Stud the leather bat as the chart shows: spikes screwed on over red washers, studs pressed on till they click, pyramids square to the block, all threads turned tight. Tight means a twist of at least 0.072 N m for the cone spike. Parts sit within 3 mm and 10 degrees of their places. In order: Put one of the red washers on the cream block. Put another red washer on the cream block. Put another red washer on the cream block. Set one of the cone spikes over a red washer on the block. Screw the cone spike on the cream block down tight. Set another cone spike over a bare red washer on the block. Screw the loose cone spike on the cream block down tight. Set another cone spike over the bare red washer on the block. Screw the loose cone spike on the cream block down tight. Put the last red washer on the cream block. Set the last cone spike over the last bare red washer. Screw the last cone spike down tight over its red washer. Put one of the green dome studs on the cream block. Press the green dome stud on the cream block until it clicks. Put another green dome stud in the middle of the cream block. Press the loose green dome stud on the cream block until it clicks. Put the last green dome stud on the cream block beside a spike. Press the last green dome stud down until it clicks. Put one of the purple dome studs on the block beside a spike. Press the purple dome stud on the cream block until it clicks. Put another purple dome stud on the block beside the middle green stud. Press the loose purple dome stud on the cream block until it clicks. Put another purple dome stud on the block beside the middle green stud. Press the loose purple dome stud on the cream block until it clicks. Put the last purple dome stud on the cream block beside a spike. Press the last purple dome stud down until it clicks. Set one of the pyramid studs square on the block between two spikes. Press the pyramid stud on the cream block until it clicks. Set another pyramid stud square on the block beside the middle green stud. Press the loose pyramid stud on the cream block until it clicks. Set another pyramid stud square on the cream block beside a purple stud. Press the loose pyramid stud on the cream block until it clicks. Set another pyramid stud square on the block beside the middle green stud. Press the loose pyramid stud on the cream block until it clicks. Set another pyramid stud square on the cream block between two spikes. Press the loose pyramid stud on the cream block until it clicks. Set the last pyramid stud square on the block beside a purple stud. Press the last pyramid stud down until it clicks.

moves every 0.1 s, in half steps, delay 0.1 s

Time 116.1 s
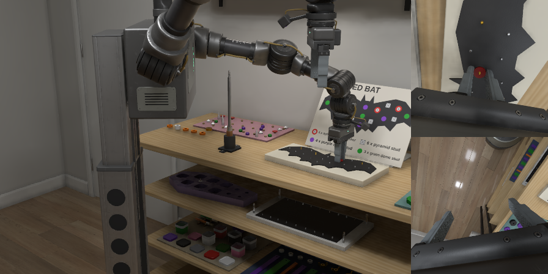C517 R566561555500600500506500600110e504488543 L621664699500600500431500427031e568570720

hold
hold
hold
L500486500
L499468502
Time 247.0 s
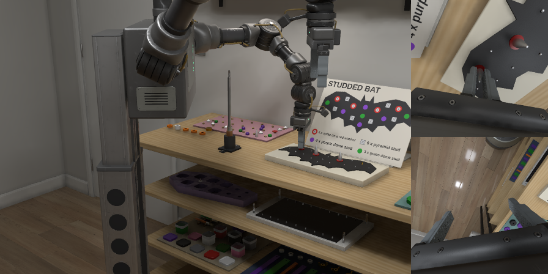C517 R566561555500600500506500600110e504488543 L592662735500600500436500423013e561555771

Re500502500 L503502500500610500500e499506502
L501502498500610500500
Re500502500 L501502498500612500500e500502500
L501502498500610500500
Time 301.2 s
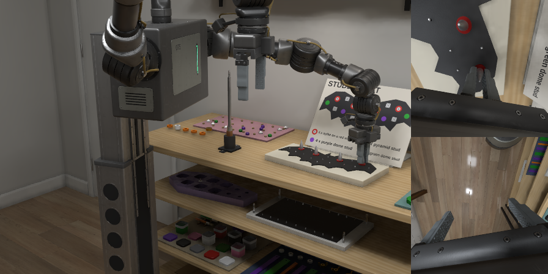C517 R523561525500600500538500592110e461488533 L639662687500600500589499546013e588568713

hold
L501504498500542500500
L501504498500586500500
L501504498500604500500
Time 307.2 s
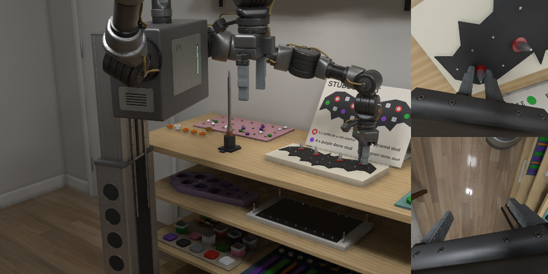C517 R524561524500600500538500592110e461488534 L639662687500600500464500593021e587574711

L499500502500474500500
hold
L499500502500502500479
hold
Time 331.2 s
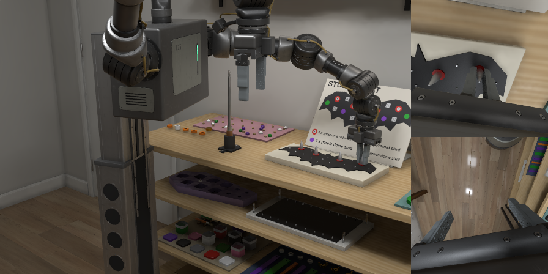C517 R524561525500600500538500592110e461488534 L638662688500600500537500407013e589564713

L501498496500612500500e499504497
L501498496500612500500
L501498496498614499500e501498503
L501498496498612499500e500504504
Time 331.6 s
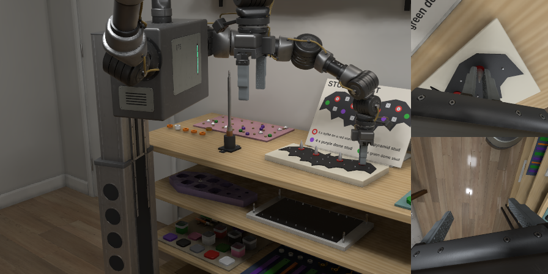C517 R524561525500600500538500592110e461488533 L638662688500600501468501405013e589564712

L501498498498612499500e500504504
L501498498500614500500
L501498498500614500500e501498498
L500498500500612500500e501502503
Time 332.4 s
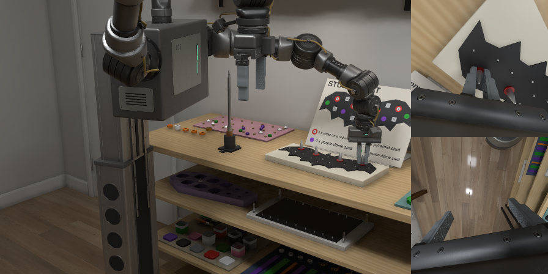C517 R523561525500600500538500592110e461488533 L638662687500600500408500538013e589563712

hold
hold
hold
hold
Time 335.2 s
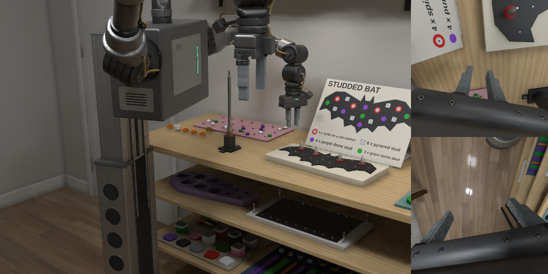C517 R524561525500600500538500592110e461488534 L584648770501600500413500451027e536557805

L438502592501464503500e407510539
L441508589502466501500e417498530
L451524575502472501500e439494519
L465542555500480500500
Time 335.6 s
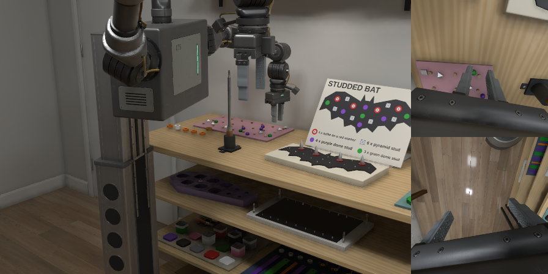C517 R523561525500600500538500592110e461488533 L570650791500600500429500429027e519558811

L482544529500488500500
L494536510502490501500
L499520502502462501500
L501506498501428498500
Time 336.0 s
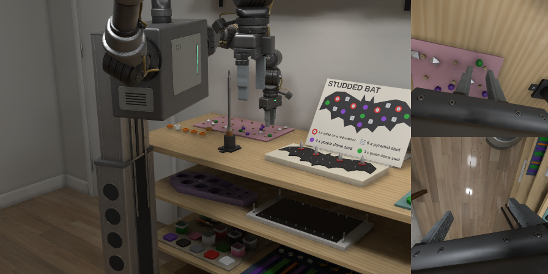C517 R524561525500600500538500592110e461488533 L568658795499600500437500423027e519558811

L498498499501410498500e496508500
L500498500500416500500
L500500500500446500500
L500500500500480500500
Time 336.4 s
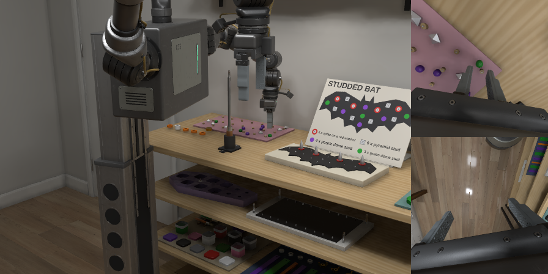C517 R523561525500600500538500592110e461488533 L568658795500600500493500400027e518559811

hold
hold
L500508500
L500516500
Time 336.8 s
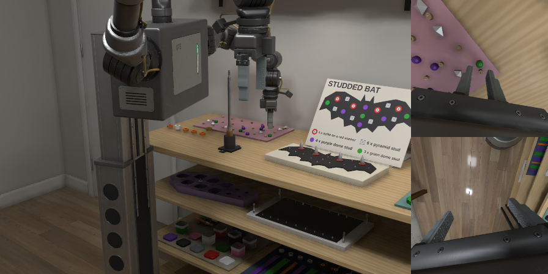C517 R524561525500600500538500592110e461488533 L568658795500600500495500400027e518559811

L502526501
L502532501
L500532500
L500528500
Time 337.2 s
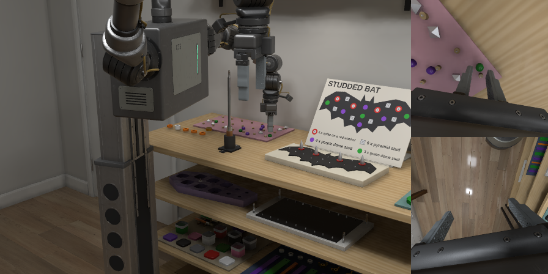C517 R524561525500600500538500592110e461488533 L568664795500600500494500400027e522559810

L497520501
L498514499
L501506498
hold
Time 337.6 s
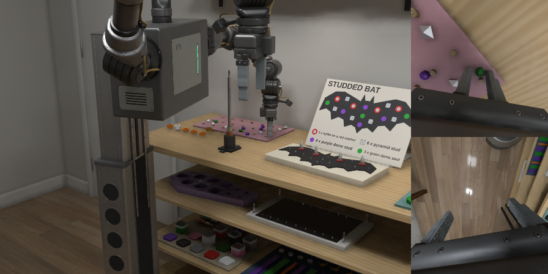C517 R524561525500600500538500592110e461488533 L568668795500600500494500400027e524559810

hold
L500500500500500500473
hold
hold
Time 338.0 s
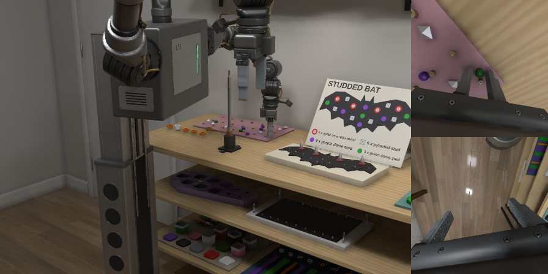C517 R524561525500600500538500592110e461488533 L568668795500600500494500400018e524559810

hold
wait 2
L500486500
L500470500
L500448500
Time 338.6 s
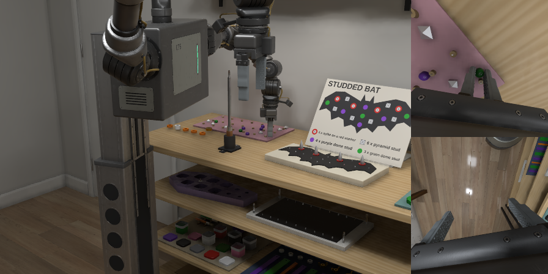C517 R524561525500600500538500592110e461488533 L568665795500600500494500400017e522559810

L502432494
L514426475
L527430453
L544456431
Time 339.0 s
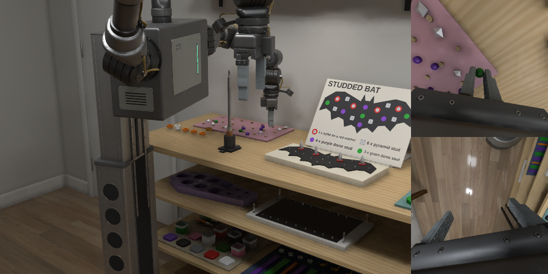C517 R523561525500600500538500592110e461488533 L571650790500600500494500400017e520557811

L554484416
L558498407
L556500408
L556500408
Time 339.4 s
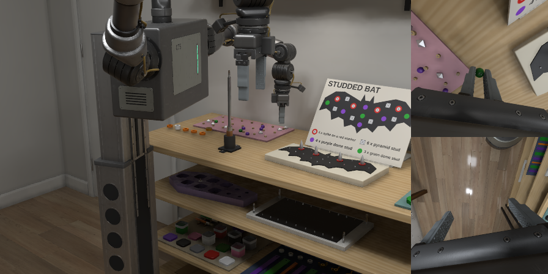C517 R524561525500600500538500592110e461488533 L583648771500600500494500400017e538556804

L556500408
L555500410
L557498409
L557500411e578494434
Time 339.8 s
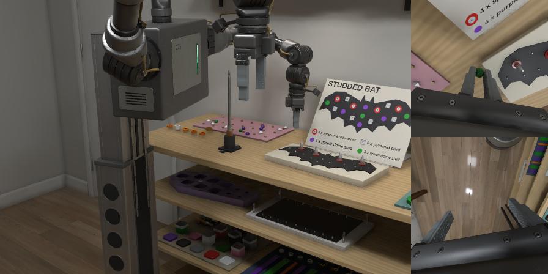C517 R524561525500600500538500592110e461488533 L593648755500600500494500400017e556556792

L555500410
L555498410
L556498408
L556500408
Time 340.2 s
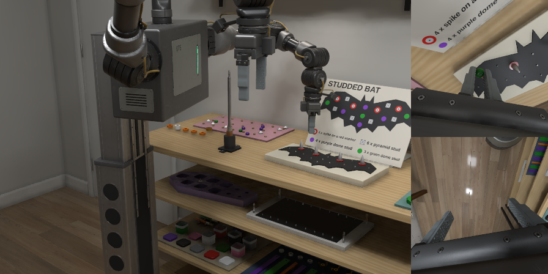C517 R524561525500600500538500592110e461488534 L607648733499600500494500400017e572556775

L557500409
L557500411
L555498410
L554498412
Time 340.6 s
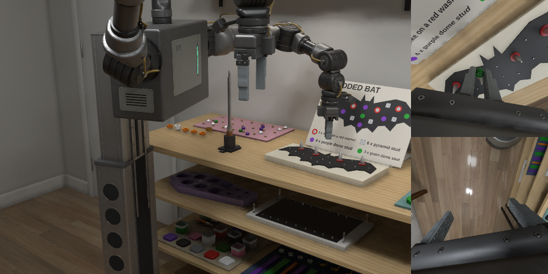C517 R524561525500600500538500592110e461488534 L619648713499600500494500400017e583557756

L554500412
L555500410
L557500409
L557500409
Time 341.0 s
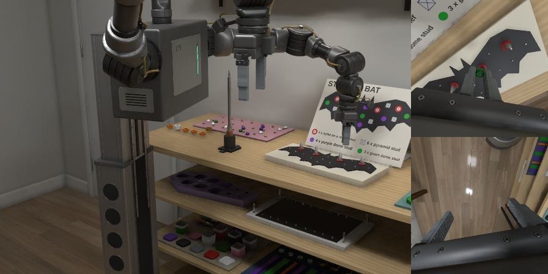C517 R524561525500600500538500592110e461488534 L629648697499600500494500400017e589558732

L553504414
L546516426
L535528443
L521530468
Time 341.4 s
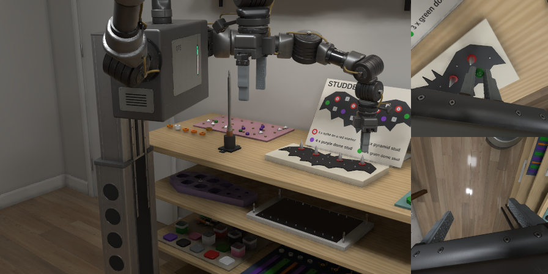C517 R524561524500600500538500592110e461488534 L640651678499600500495500400017e588563703

L510528487
L504518500
hold
hold
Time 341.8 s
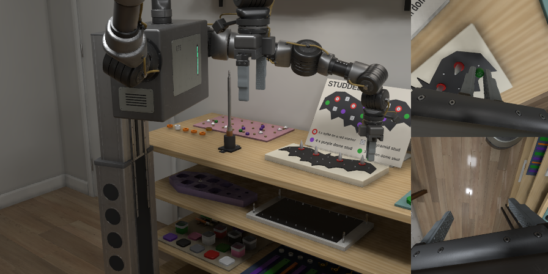C517 R524561524500600500538500592110e461488534 L641655676500600500494500400017e586568696

hold
L499508502
L499518502
L499526502
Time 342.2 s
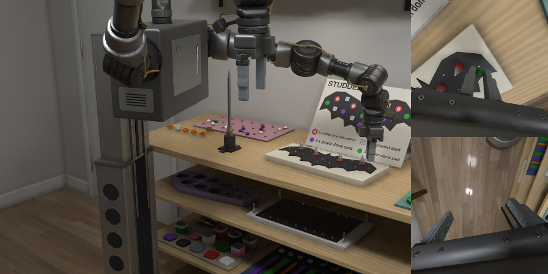C517 R523561524500600500538500592110e461488534 L641657677500600500494500400017e585569695

L499528502
L500524500
L500516500
L500510500
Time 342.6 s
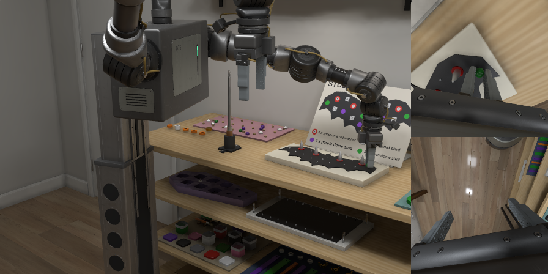C517 R524561524500600500538500592110e461488534 L641662677500600500494500400017e584573693

L499510502
hold
hold
hold
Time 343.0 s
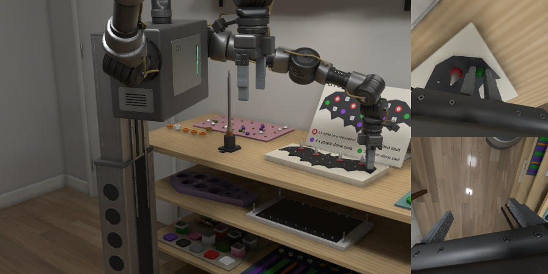C517 R523561524500600500538500592110e461488534 L641663677500600500494500400017e584574693

L500502500500500500510
L500500500500500500507
L500492500
L500484500
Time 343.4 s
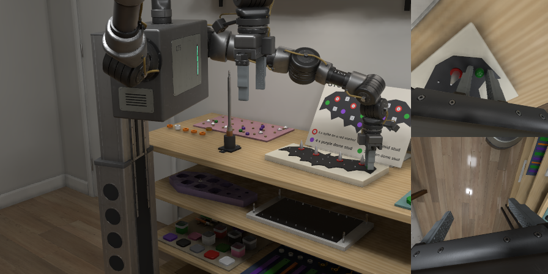C517 R524561524500600500538500592110e461488534 L641662677500600500494500400024e584573693

L499482497
L498486495
L498492495
hold
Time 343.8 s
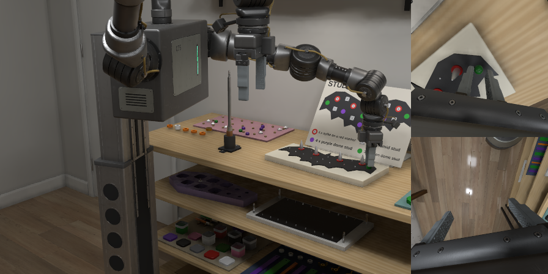C517 R523561524500600500538500592110e461488534 L641660676500600500494500400024e585571694

L500500500
L500498500500500500476
hold
hold
L500500500
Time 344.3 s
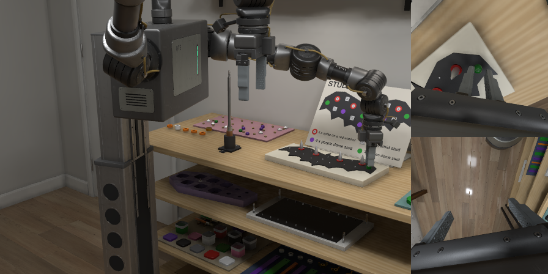C517 R524561525500600500538500592110e461488534 L641659676500600500494500400007e585571694

hold
hold
hold
L500504500
L500508500
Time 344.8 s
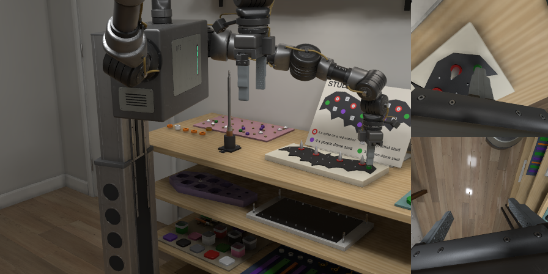C517 R524561525500600500538500592110e461488534 L641660676500600500494500400000e584571694

L500508500
hold
hold
hold
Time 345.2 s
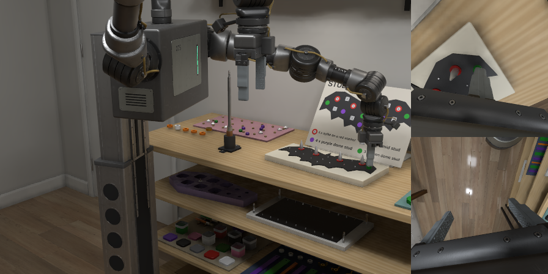C517 R523561524500600500538500592110e461488534 L641660676500600500494500400000e584572693

L499508502
L499512502
L499516502
L499518502
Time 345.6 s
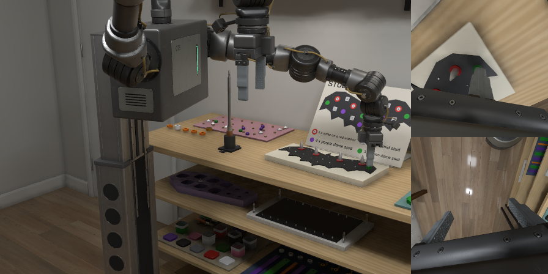C517 R523561524500600500538500592110e461488534 L641660676500600500494500400000e584572692

hold
hold
L500510500
L500504500
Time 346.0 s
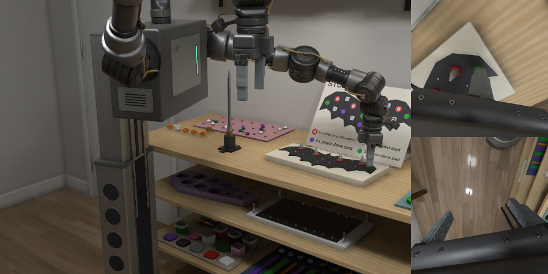C517 R523561524500600500538500592110e461488534 L641661676500600500494500400000e584573692

L500502500
hold
hold
L499488502
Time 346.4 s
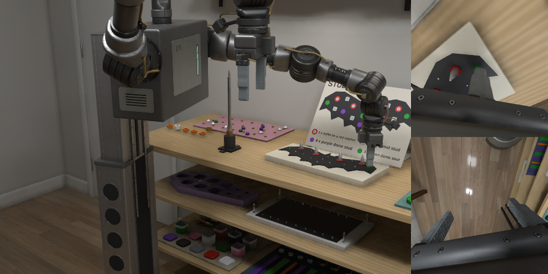C517 R523561525500600500538500592110e461488534 L641661676500600500494500400000e584572693

L499472504
L494450515e524444565
L481440527500502500510e528430599
L462450552500506500506
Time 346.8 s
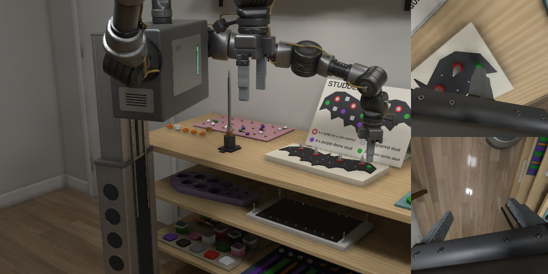C517 R524561524500600500538500592110e461488533 L640654677500600500494500400000e588562706

L443472574499510502507
L436488587499510502500
L435496588499510502506
L432500591499512502500
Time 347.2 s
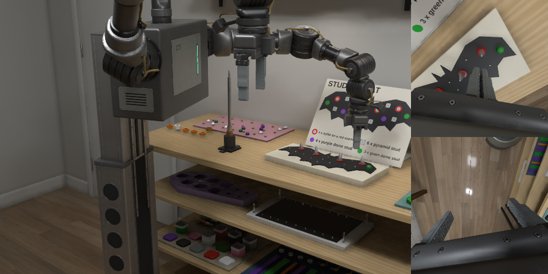C517 R524561525500600500538500592110e461488534 L629648693500600500488500401006e588557735

L432502591499512502503
L433502590499510502500
L433502590500510500500
L433500590500512500500
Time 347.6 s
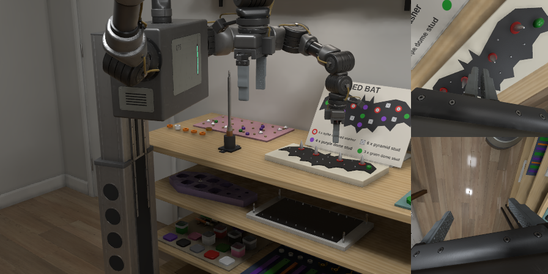C517 R524561524500600500538500592110e461488534 L613648714501600500479500402008e581556760

L432500591499512502504e449492596
L434500590499510502500
L434500590499510502500
L433500590501512503500
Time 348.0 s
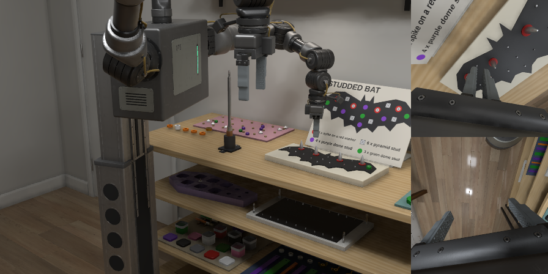C517 R524561524500600500538500592110e461488534 L599648733500600499471500404012e568555780

L433500588502512501504
L435500588500510500500
L435500588500510500500
L433500590499510502500
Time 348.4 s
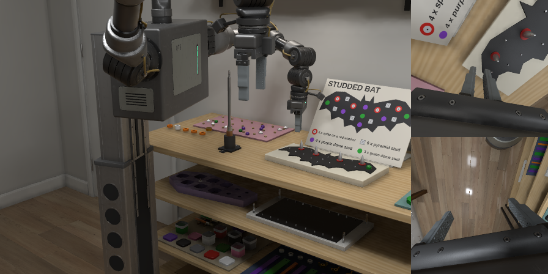C517 R524561525500600500538500592110e461488534 L587648750500600500464500407016e551556796

L433500590499512502504
L433500590500512500500
L434500590502510501500
L436502587502510501500
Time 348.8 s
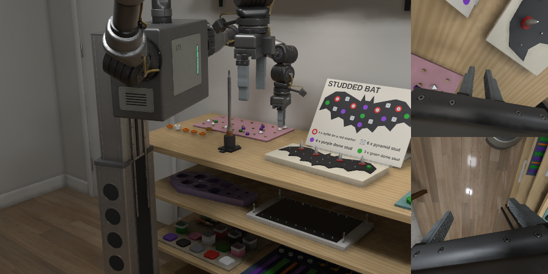C517 R524561525500600500538500592110e461488534 L572648769500600500456500410020e529557808

L433502588500510500504
L433500588500512500500e399482527
L434498590500512500500e405468517
L434498590500510500500
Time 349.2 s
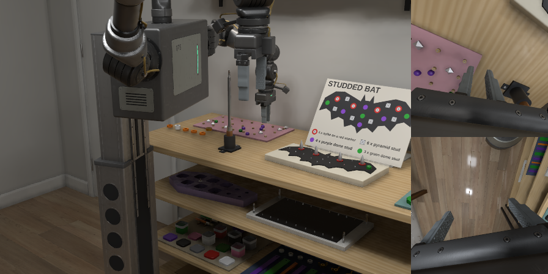C517 R524561525500600500538500592110e461488533 L558648787500600500449500414024e507553814

L435500588500510500503
L435502588500512500500
L436506587502510501500e427490499
L449522570502508501500
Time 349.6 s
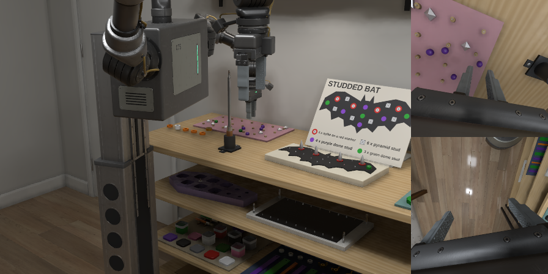C517 R524561525500600500538500592110e461488533 L544648807500600500442500419027e490549814

L461542551500506500500
L479546531500504500500
L493536512
L500520500
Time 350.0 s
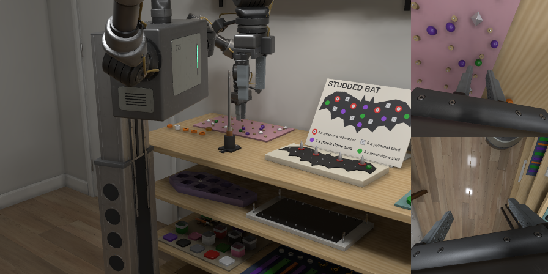C517 R524561525500600500538500592110e461488534 L537657816500600500439499421027e488551814

hold
hold
L500498500
hold
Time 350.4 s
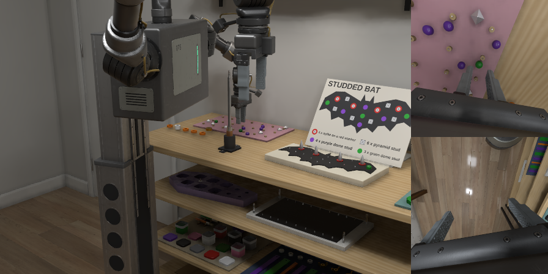C517 R523561524500600500538500592110e461488534 L537658816500600500439500421027e489552814

L500506500
L500514500
L500524500e504518501
L497532501
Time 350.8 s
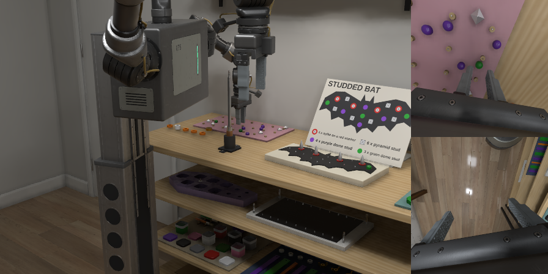C517 R524561525500600500538500592110e461488534 L537660816500600500439500421027e490553814

L499532502
L500528500
L501520498
L500514500
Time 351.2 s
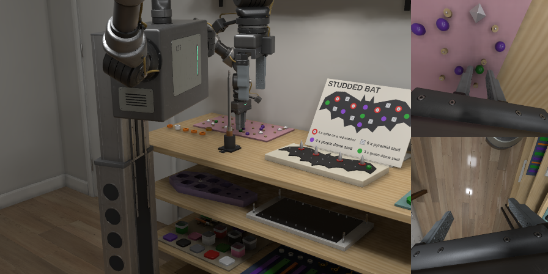C517 R524561525500600500538500592110e461488534 L537666816500600500439500421027e492556814

hold
L500502500
L498500499500500500473
hold
hold
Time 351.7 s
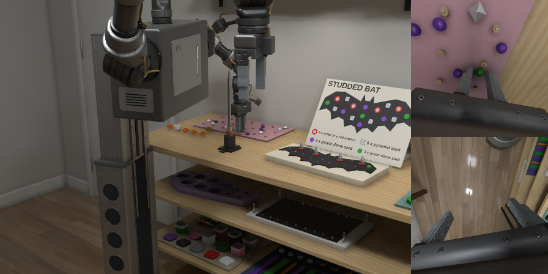C517 R524561525500600500538500592110e461488534 L537668816500600500439500421027e492556814

hold
L500500500
hold
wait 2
L500486500
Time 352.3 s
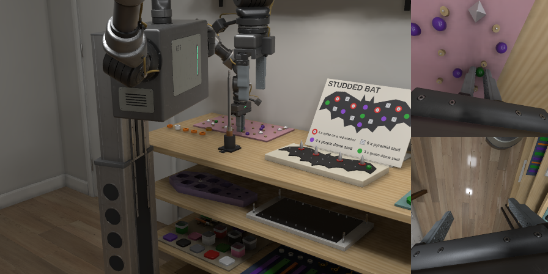C517 R524561525500600500538500592110e461488534 L537668816500600500439500421017e492556814

L500468500
L501446498
L503428493e475470499
L515424472e486474499
